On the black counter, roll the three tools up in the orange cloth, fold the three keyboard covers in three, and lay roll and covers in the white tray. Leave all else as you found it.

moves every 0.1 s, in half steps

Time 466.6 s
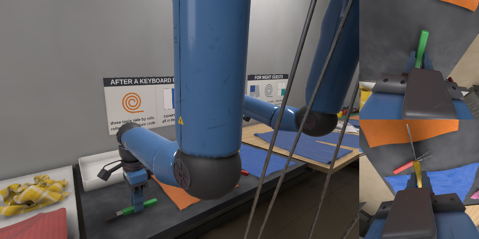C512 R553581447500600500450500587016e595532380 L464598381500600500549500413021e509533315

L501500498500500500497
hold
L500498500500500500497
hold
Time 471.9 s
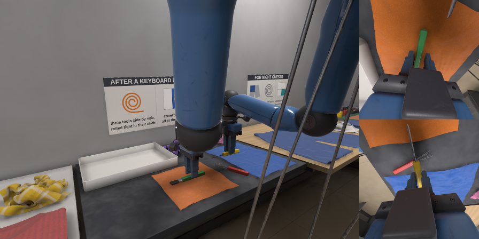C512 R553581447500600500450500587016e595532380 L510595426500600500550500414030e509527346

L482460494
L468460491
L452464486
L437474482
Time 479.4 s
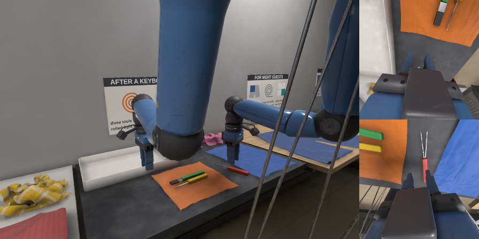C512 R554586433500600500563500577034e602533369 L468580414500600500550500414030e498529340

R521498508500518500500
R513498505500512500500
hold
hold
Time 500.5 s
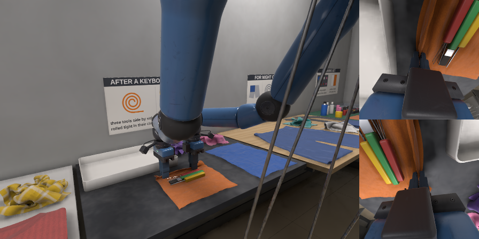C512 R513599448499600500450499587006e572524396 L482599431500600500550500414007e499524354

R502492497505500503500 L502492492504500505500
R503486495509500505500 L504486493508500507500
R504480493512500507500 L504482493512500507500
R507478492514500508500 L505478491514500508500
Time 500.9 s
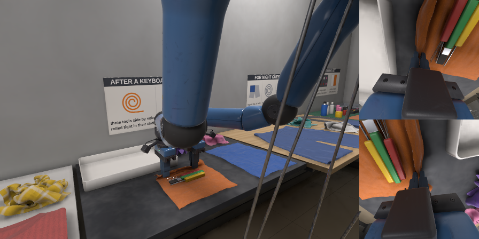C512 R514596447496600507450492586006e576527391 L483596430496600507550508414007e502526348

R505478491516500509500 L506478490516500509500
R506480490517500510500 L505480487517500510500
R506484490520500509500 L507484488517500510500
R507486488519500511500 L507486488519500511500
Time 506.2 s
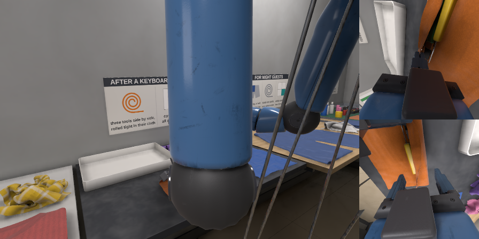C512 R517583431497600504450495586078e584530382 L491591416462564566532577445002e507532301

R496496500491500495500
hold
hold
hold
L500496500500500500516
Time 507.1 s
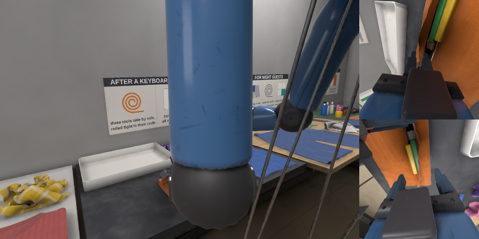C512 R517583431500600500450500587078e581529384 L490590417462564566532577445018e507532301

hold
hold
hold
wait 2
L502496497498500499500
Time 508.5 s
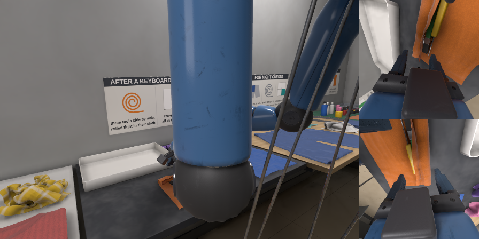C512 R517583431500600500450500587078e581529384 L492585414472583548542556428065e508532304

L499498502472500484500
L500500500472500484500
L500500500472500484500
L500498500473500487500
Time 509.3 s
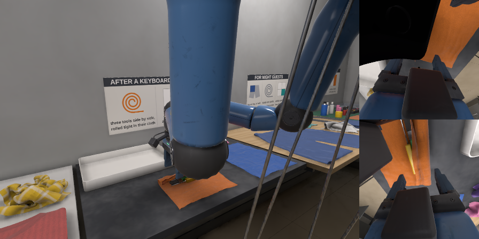C512 R517583431500600500450500587078e581529384 L492585414494599510549511414078e507532328

L500496500481500489500
L500496500486498492500
L500498500491500495500
hold
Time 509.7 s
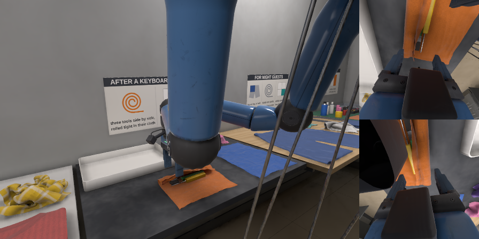C512 R517583431500600500450500587078e581529384 L492584414500600500550500413078e505531335

L500498500498500499500
hold
hold
R501504498 L500504500
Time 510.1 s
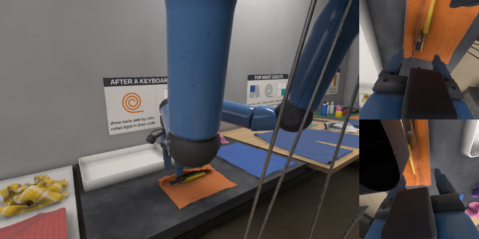C512 R517583431500600500450500587078e581529384 L492584414500600500550500413078e505531335

R502508497 L501510498
R503514495 L502516497
R504520493 L502522497
R503526490 L501526498
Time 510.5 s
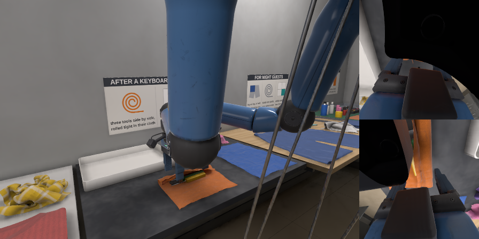C512 R517587430500600500450500587078e582530383 L492588413500600500550500413078e505531335

R505530487 L502528497
R505526487 L503526495
R507518488 L505520491
R508510486 L506512490
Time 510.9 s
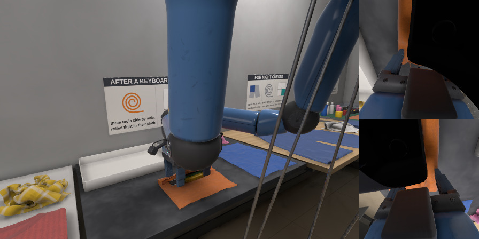C512 R519592427500600500450500587078e584530382 L493594412500600500550500413078e505531334

R507506483 L508506486
R507504483 L508502486
R508502486 L508502486
R508500486 L509502484
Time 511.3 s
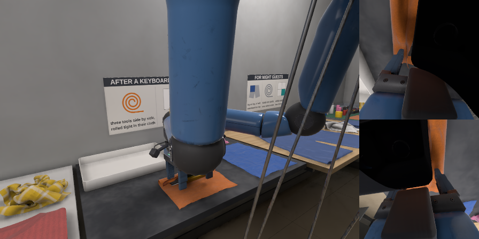C512 R520593424500600500450500587078e587531379 L495594409500600500550500413078e506532330

R509500484 L509502484
R509502484 L508502486
R508502486 L508502486
R507502488 L508502486
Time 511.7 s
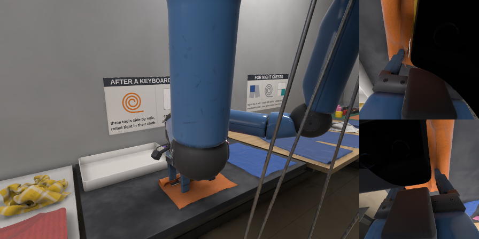C512 R522593420500600500450500587078e589532377 L497595406500600500550500413078e507532327

R507502488498500499500 L508504486
R507502488 L507504488
R507502488 L507502488
R507502488 L506502490
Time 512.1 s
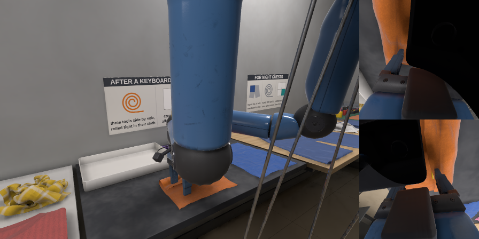C512 R524594418500600500450500587078e591532376 L498596403500600500550500413078e507532324

R506502490 L506502490
R504502493 L504502493
R502500497
L501500498
hold
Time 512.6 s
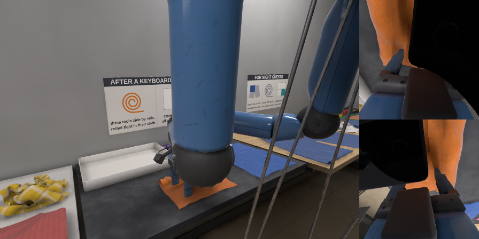C512 R524594416500600500450500587078e592532375 L499596402500600500550500413078e508533322

hold
R500494500500500500508
R500490500
R497486505
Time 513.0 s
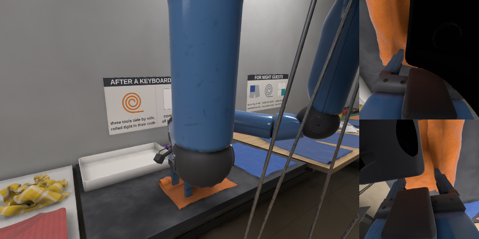C512 R524593416500600499450500587078e592532375 L499596402500600500550500413078e508533322

R494484510
R489486519
R488492525
R485496530
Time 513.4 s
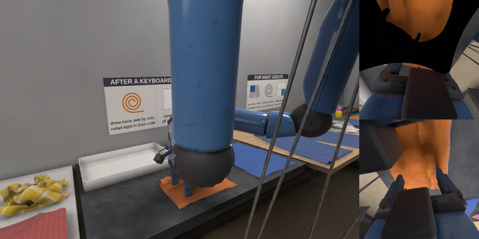C512 R522590421500600499450501587086e589532377 L499596402500600500550500413078e508533322

R483498534
R482500536
R483500534
R485502526
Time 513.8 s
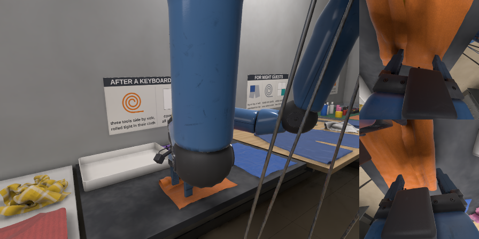C512 R518590429500600499450501587086e583530382 L499596402500600500550500413078e508533322

R489508519
R493514512
R496516507
R499520502
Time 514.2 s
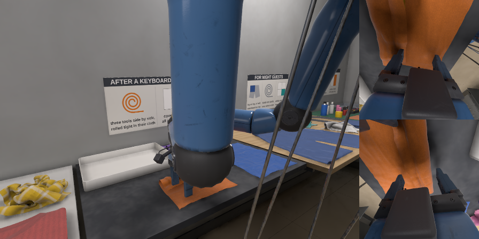C512 R516593431500600499450501587086e581529384 L499596402500600500550500413078e508533322

R500520500
R501518498
R500516500
R500512500
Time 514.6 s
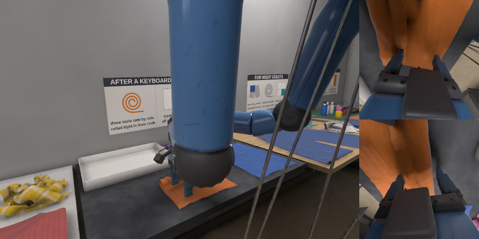C512 R516598431500600499450501587086e581529385 L499596402500600500550500413078e508533322

R500506500
hold
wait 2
R500500500500500500497
R501500498
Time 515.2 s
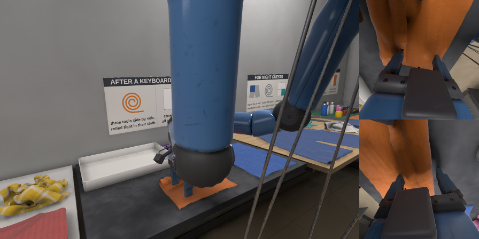C512 R516598431500600499450500587086e580529385 L499596402500600500550500413078e508533322

hold
hold
R500498500500500500497
hold
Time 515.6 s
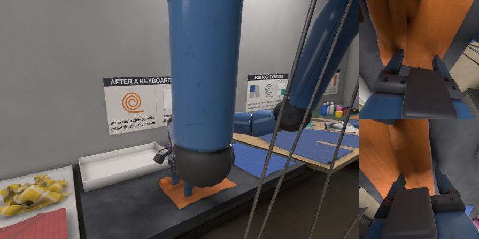C512 R517598431500600499450500587080e581529385 L499596402500600500550500413078e508533322

R500500500500500500497
R501500498
R501500498500500500497
hold
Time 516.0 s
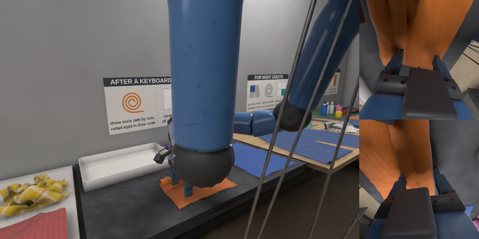C512 R517598431500600499450500587074e581529384 L499596402500600500550500413078e508533322

R500500500500500500497
hold
R501498498500500500497
hold
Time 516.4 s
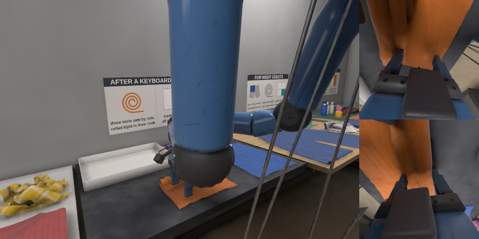C512 R517598431500600499450501587068e581529384 L499596402500600500550500413078e508533322

R500500500500500500497
R500500500
R501500498500500500497
hold
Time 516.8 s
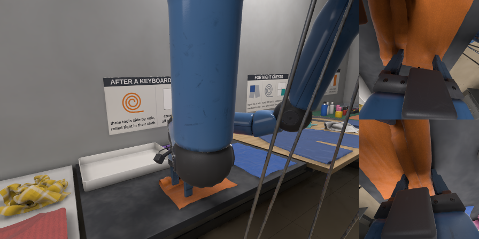C512 R517598430500600499450501587062e581529384 L499596402500600500550500413078e508533322

R500498500500500500497
R500498500
hold
hold
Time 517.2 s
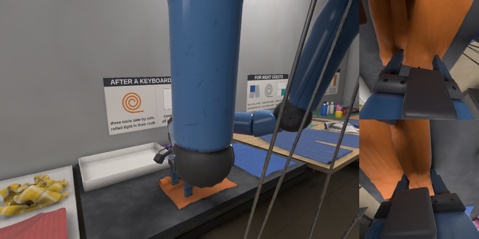C512 R517598430500600499450501587059e581529384 L499596402500600500550500413078e508533322

R500500500500500500497
hold
R500500500500500500497
hold
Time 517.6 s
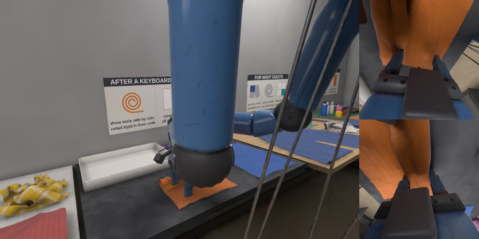C512 R517598430500600499450501587053e581529384 L499596402500600500550500413078e508533322

R500500500500500500497
hold
R501498498500500500497
hold
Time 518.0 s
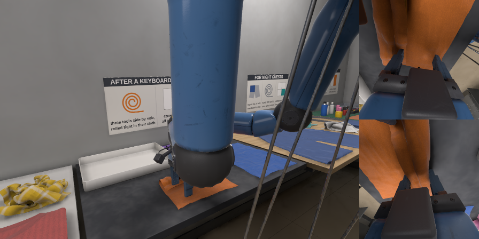C512 R517598430500600500450500586050e581529384 L499596402500600500550500413078e508533322

hold
R500500500
R500502500500500500497
hold
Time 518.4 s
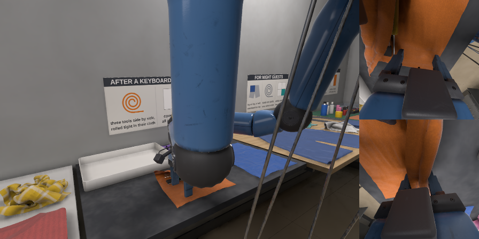C512 R517598430500600499450501586044e581529384 L499596402500600500550500413078e508533322

R500500500500500500497
hold
R500500500500500500497
hold
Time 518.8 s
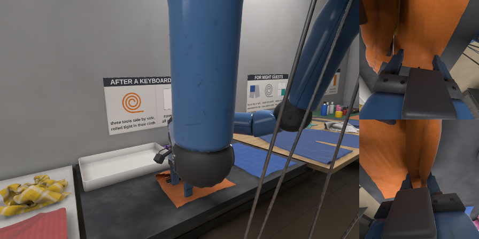C512 R517598430500600499450501586038e581529384 L499596402500600500550500413078e508533322

R500498500500500500497
hold
R501500498500500500497
hold
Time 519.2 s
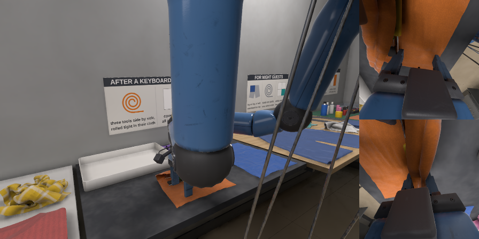C512 R517598430500600499450500586033e581529384 L499596402500600500550500413078e508533322

R500500500500500500497
hold
hold
hold
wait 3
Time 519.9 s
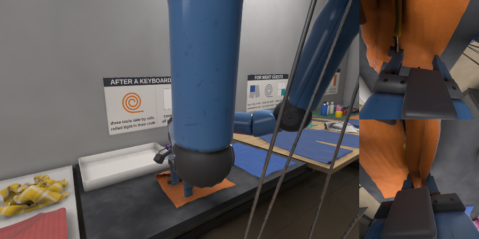C512 R517598430500600499450501586032e581529384 L499596402500600500550500413078e508533322

L500494500500500500516
L500486500
L500476500
L498466499
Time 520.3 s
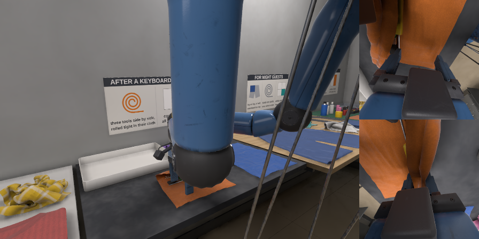C512 R517598430500600499450501586032e581529384 L499592402500600500550500413094e508533322

L495462504
L493466512
L487474522
L481484533
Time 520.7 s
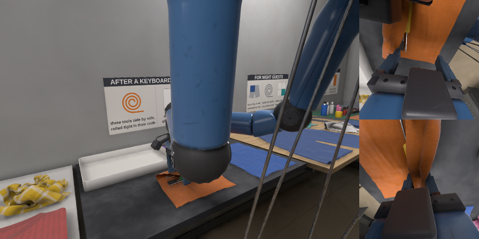C512 R517598430500600499450501586032e581529384 L497586405500600500550500413094e507532325

L477494540
L474498545
L474500545
L477504540
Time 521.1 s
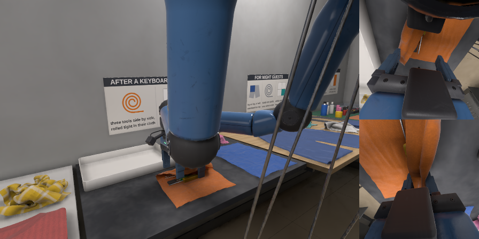C512 R517598430500600499450501586032e581529384 L491585415500600500550499413094e505531335

L482510531
L487514522
L493522512
L499528506
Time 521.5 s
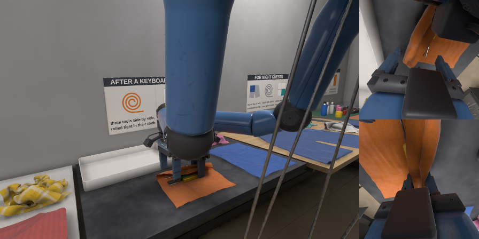C512 R517598430500600499450501586032e581529384 L488590419500600499550499413094e503529341

L500530500
L500530500
L500528500
L500522500
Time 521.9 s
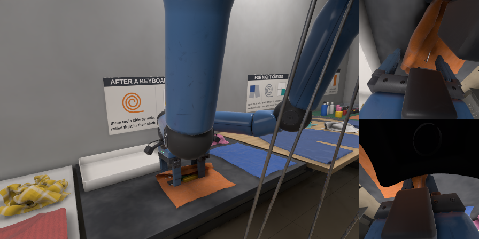C512 R517598430500600499450501586032e581529384 L488596419500600500550500413094e503529341

L501516498
L500510500
hold
L500500500
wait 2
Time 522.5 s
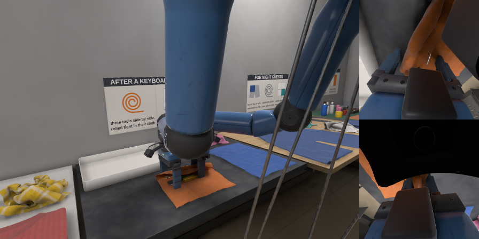C512 R517598430500600499450501586032e581529384 L488598419500600500550500413094e503529341

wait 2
L501500498500500500497
L502500497
hold
L502500497
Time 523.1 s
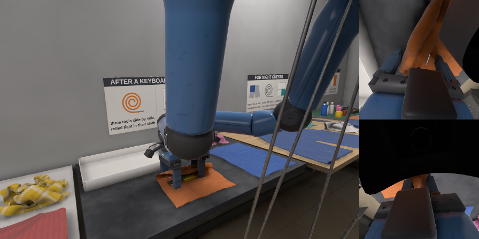C512 R517598430500600499450501586032e581529384 L489598419500600500550500413091e503529341

L502500497500500500497
L502500497
L502498497500500500497
L502498497
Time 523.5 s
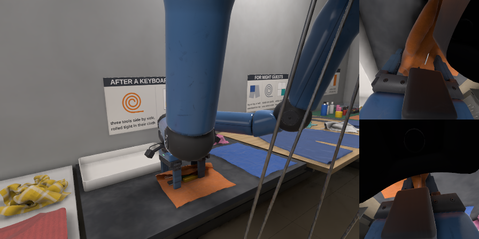C512 R517598430500600499450501586032e581529384 L489598418500600500550500413085e504529340

L502500497500500500497
L504500498
L504500498500500500497
hold
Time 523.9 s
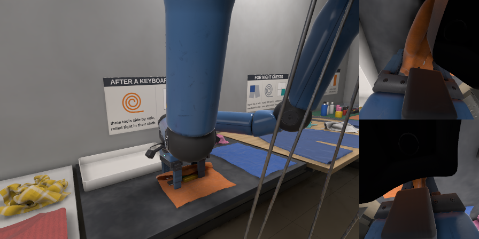C512 R517598430500600499450501586032e581529384 L490598417500600500550500413079e504529339

L501498498500500500497
L502498497
L502500497500500500497
hold
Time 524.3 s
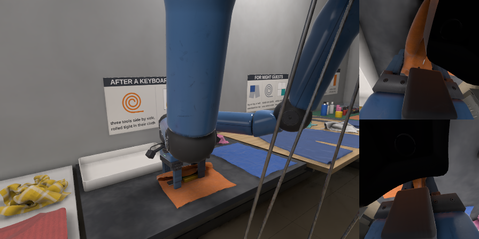C512 R517598430500600499450501586032e581529384 L490598417500600500550500413073e504530339

L498500499500500500497
hold
L500500500500500500497
hold
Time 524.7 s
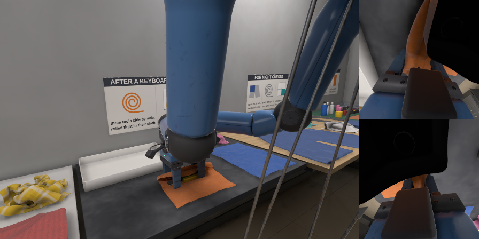C512 R517598430500600499450501586032e581529384 L490598417500600500550500413067e504530339

L499500502500500500497
L499500502
L502500501500500500497
L502500501
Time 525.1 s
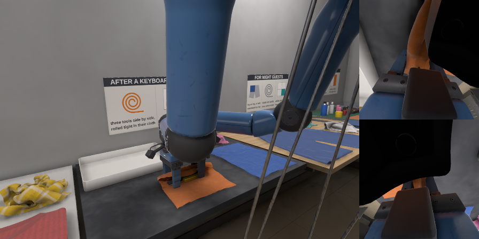C512 R517598430500600499450501586032e581529384 L490598417500600500550500413061e504530339

L500500500500500500497
hold
L500500500500500500497
hold
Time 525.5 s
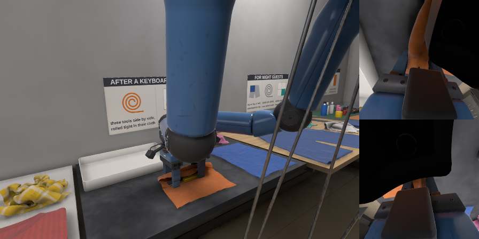C512 R517598430500600499450501586032e581529384 L490598417500600500550500413055e504530339

L500498500500500500497
hold
L500500500500500500497
hold
